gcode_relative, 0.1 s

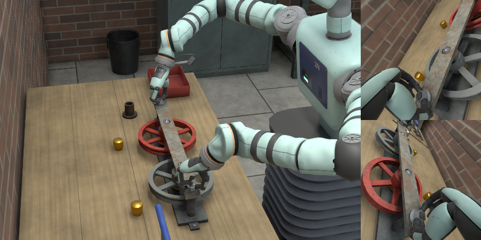R 518 -221 96, 0 -1 -100, 69 72 -1, 7, tips 16 26 90, 15 53 92, 6 37 57. L 517 224 96, -1 1 -100, -90 43 1, 6, tips 15 -26 91, 15 -53 92, 6 -37 57. Base. Camera 767 1247 970, -18 -83 -53, -98 21 0

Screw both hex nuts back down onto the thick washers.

T1 G91 G1 X-0.2 Y-0.6 Z-0.8 A-0.1 B0.1 C-10.5 S0.0
T1 M100 (thumb) -0.1 -2.7 1.2
T1 M100 (index) -0.9 2.1 1.3
T1 M100 (middle) 0.0 0.0 -1.5
T2 G91 G1 X0.8 Y-0.5 Z0.0 A-0.1 B0.4 C-10.3 S0.0
T2 M100 (thumb) -1.1 4.8 2.0
T2 M100 (index) -2.0 -3.1 2.1
T2 M100 (middle) 0.0 0.0 -1.5
